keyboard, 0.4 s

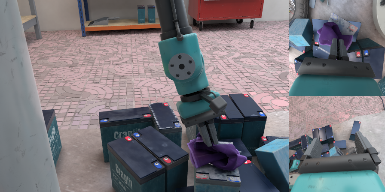R 437 96 565, 12 43 90, 99 -5 -10, 94. L 141 363 518, 30 91 -29, -95 27 -14, 5. Camera 622, -1 43 90, 100 3 0

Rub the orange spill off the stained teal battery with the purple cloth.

L> d18 r2 w40 i3 q2 l2 x5
